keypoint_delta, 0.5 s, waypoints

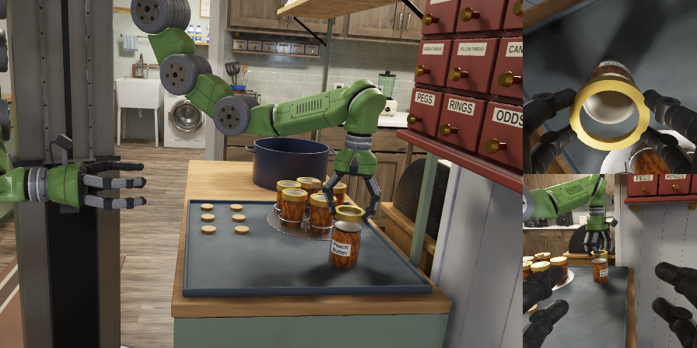R -214 249 782, 96 0 27, 27 0 -96, 81, tips 18 -48 146, 18 48 146, -18 48 146, -18 -49 147. L 228 339 960, 0 100 0, -96 0 28, 57, tips 19 36 146, 18 -37 146, -18 -36 146, -18 35 146. Base. Camera 485, 2 27 96, 100 -7 0

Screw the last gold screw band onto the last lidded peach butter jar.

R500500500502500496499500504t500500500i500501500m500501500r500500500 L500522501515500494487500503t499474493i501539488m501537488r501463488 B500500500
